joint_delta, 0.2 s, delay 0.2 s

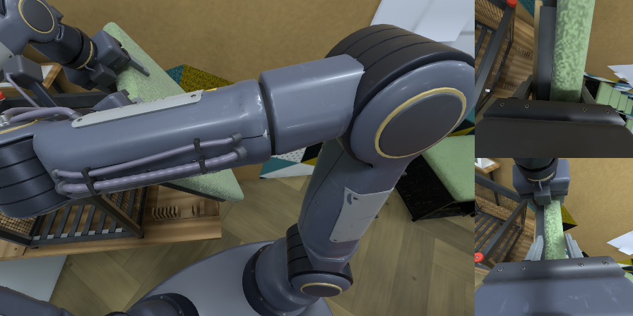R joints -59 24 13 94 -72 89 68, 393 44 603, 83 -26 -50, -2 -90 44, 44. L joints -1 26 34 74 -23 62 36, 555 38 560, 38 -41 -83, -2 -90 44, 76. Torso joints 577. Base. Camera 41 -27 880, 53 -22 -82, -38 -92 0

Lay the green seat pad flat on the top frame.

R440546518458430529375485 L678349527605698395437485 B500500500
